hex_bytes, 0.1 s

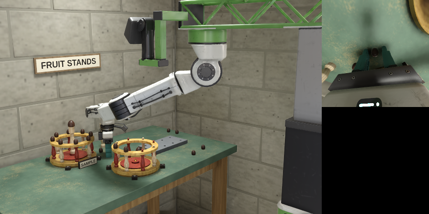R -272 610 1727, 1 100 0, 15 0 -99, 38. Base. Camera 625, 0 21 98, 100 1 0

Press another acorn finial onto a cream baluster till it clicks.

800800800800800800FEF800800800
